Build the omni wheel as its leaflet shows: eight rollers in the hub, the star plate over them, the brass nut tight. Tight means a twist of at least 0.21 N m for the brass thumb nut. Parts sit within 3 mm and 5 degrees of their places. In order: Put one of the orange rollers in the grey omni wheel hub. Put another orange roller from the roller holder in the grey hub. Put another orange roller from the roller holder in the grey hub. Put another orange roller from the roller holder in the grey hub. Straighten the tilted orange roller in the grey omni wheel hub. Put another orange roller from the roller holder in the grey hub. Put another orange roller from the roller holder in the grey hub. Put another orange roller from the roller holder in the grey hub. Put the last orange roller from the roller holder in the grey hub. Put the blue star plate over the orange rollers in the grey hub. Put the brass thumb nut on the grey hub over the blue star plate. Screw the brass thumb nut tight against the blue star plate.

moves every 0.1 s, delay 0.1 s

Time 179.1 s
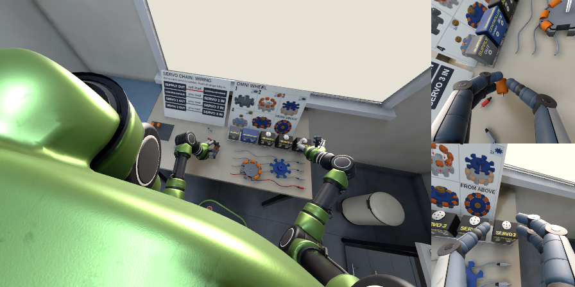C564 R620682341524553581595471490043t500470645i512529647m488529647e568649227 L505709341564563544505554416009t500513644i512491644m488483647e457649247

L566500445501526502500
L564500443501525502500
L563500442501525503500
L561502440501525503500
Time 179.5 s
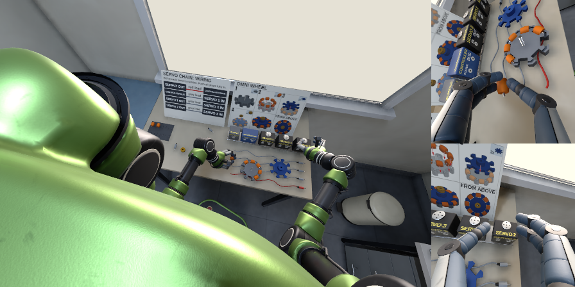C564 R620682341524553581595471490043t500470645i512529647m488529647e568649228 L527710324572565526480555419009t500514645i512491644m488484646e449649250

L554509446501523502500
L541521458501518502500
L527526473500513501500
L514524485
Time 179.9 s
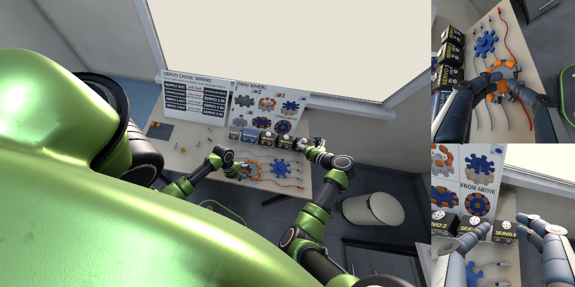C564 R620682341524553581595471490043t500470645i512529647m488529647e568649228 L546713305574567508457555428009t500514645i512491644m488484646e448650259

L506516494500504500500
L501509497
hold
hold
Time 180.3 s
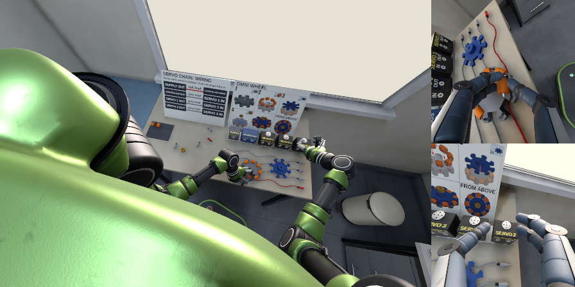C564 R620682341524553581595471490043t500470645i512529647m488529647e568649227 L548719303574567504454555430009t500514645i512491644m488484646e449650261

hold
L500499500
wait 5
L499500500
hold
hold
hold
L499502498500501500500
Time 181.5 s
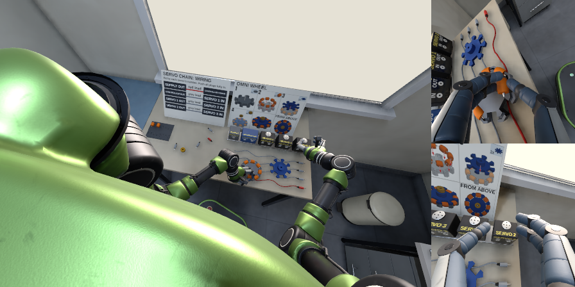C564 R620682341524553581595471490043t500470645i512529647m488529647e568649227 L548719303574567504454555431009t500514645i512491644m488484646e450650261

L499505496500502500500
L499507496
L500506497
L501505498500501499500
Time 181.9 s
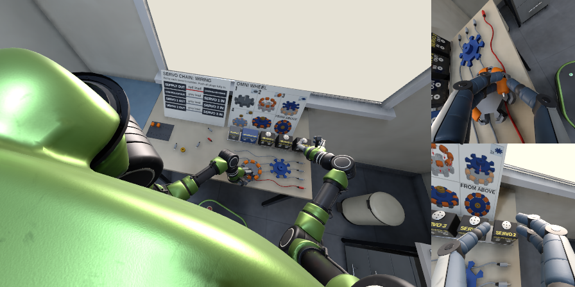C564 R620682341524553581595471490043t500470645i512529647m488529647e568649227 L548721302574567503452555431009t500514645i512491644m488484646e450650261

L501504499499501498500
L500505499498501495500
L498506500498500492500
L497506500498500491500
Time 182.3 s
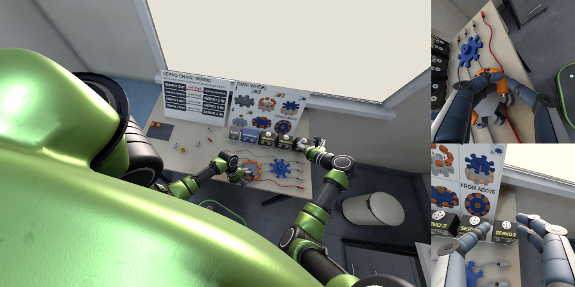C564 R620682341524553581595471490043t500470645i512529647m488529647e568649227 L548723302577564501454556431009t500514645i512491644m488484646e451650261

L496506500498500492500
hold
L498502500499500497500
hold
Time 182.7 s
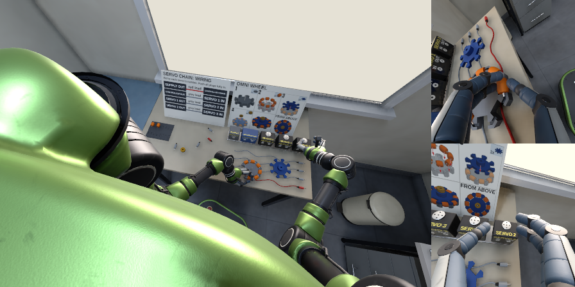C564 R620682341524553581595471490043t500470645i512529647m488529647e568649227 L548724302581559500458557430009t500514645i512491644m488484646e450650260

hold
hold
Lt500495498i500501500m500508497
Lt500498499m500503499
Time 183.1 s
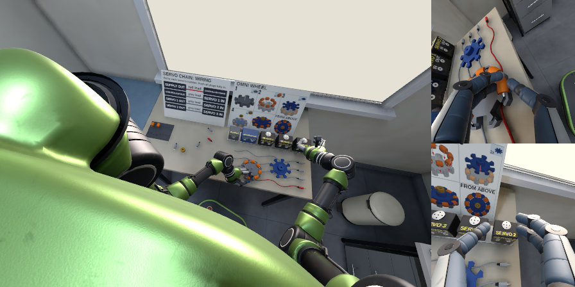C564 R620682341524553581595471490043t500470645i512529647m488529647e568649227 L548724302581558500458558430009t500514645i512491644m488484646e450650260

Lt500501500i500499500m500499500
Lt500502500i500497500m500498500
Lt500503500i500495500m500497500
Lt500504500i500495500m500496500
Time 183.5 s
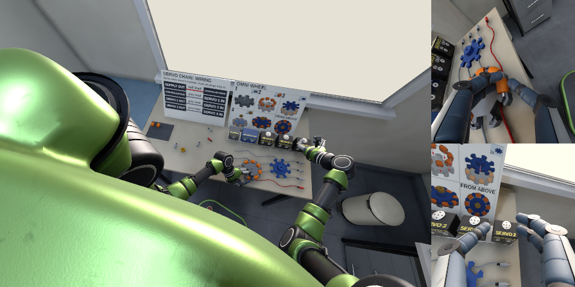C564 R620682341524553581595471490043t500470645i512529647m488529647e568649227 L548724302581558500458558430013t500516645i512490644m488482647e450650260

Lt500505500i500492501
Li500493502m500498500
Lt500503500i500494502
Li500496502
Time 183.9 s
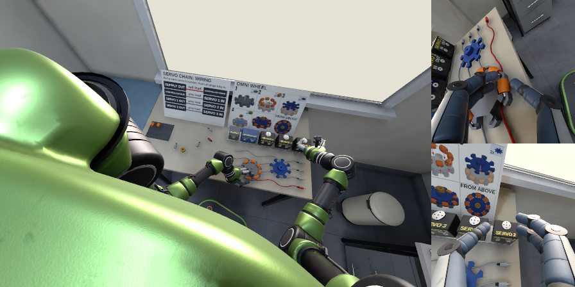C564 R620682341524553581595471490043t500470645i512529647m488529647e568649227 L548724302581558500458558430024t500521645i512482646m488479647e450650260

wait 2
L500498499i500499500
L500496499
L499492499
L498484500500498500500
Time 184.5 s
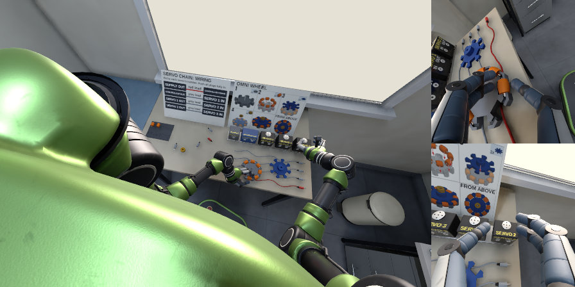C564 R620682341524553581595471490043t500470645i512529647m488529647e568649227 L548724302581558500458558430026t500522645i512479647m488479647e450650260

L495475504500495499500
L485467514499490499500
L472465526499486499500
L457473540498482498500
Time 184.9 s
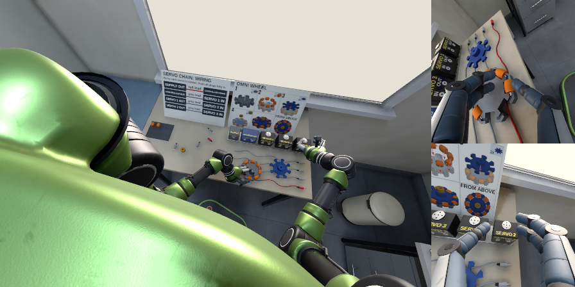C564 R620682341524553581595471490043t500470645i512529647m488529647e568649227 L546717303581558503462558428026t500522645i512479647m488479647e448650258

L446485549498479498500
L439494554498477498500
L435498556498476498500
L432500554498476499500
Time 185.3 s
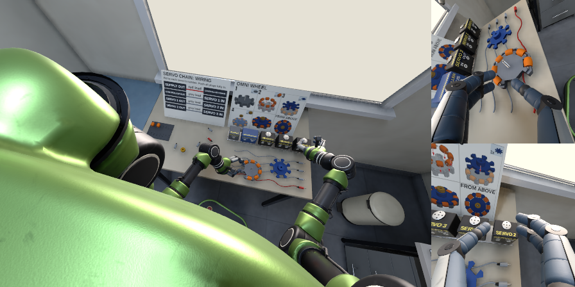C564 R620682341524553581595471490043t500470645i512529647m488529647e568649228 L529710320580557521482556419026t500522645i512479647m488479647e450648248

L429500551498476499500
L427501548498476499500
L425500546498476499500
L424501544498476499500
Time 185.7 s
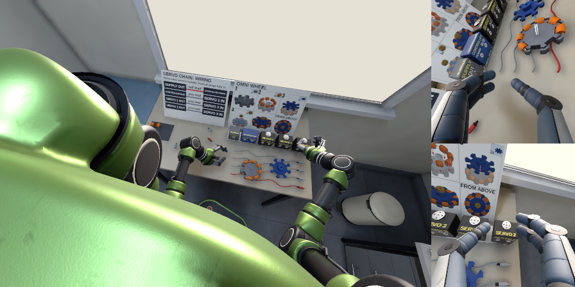C564 R620682341524553581595471490043t500470645i512529647m488529647e568649228 L510710335574556537501554416026t500522645i512479647m488479647e457648247

L423500543498476499500
L422500542498476499500
L422500541498475499500
L421500541498475499500
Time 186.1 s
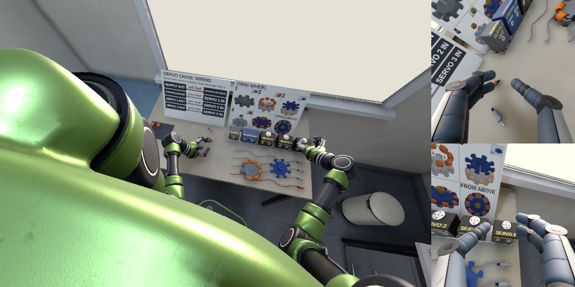C564 R620682341524553581595471490043t500470645i512529647m488529647e568649227 L482710351562556555526552419026t500522645i512479647m488479647e464650255

L421500540498475499500
L421500539497476499500
L421499538497476499500
L421499538497476499500
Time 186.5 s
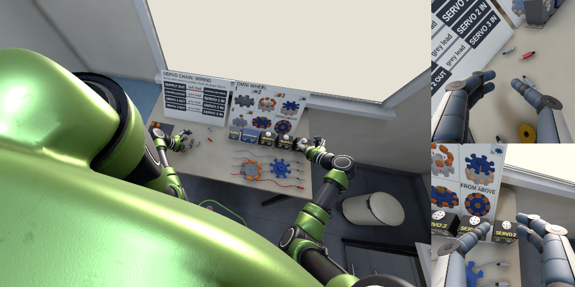C564 R620682341524553581595471490043t500470645i512529647m488529647e568649227 L460710363548556567546549426026t500522645i512479647m488479647e463651263

L420499537498476499500
L420500537498476499500
L421501536498476499500
L426505534497475499500
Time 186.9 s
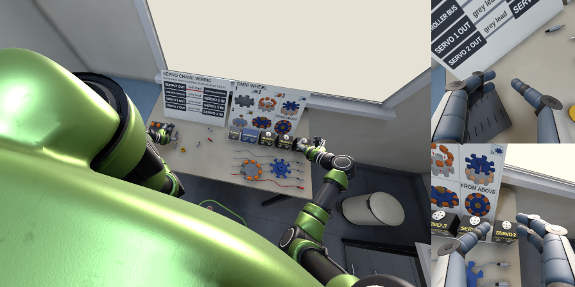C564 R620682341524553581595471490043t500470645i512529647m488529647e568649227 L435711375530558576564546439026t500522645i512479647m488479647e455651276

L432511530497475499500
L445514524498478499500
L460515518498483499500
L476510510499489500500
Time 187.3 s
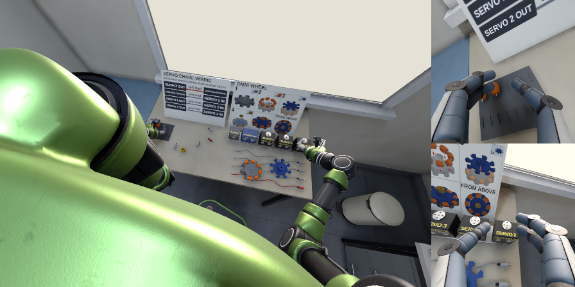C564 R620682341524553581595471490043t500470645i512529647m488529647e568649227 L412714386511560579579543456026t500522645i512479647m488479647e446648286

hold
hold
hold
hold
